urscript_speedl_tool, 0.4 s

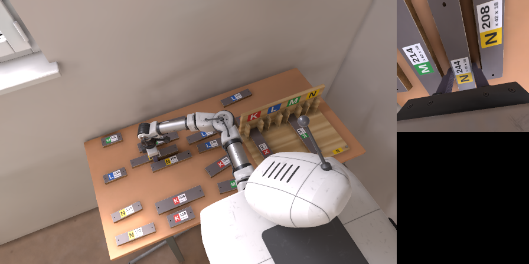R -283 1306 698, 0 100 0, 37 0 -93, 42. Base. Camera 1322, -4 84 54, 100 5 0

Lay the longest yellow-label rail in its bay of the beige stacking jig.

speedl(in_tool([0.002, 0.001, -0.048, 0.00, 0.00, 0.00]), a=5)
rq_move(182)
set_base([0.000, 0.000, 0.000])
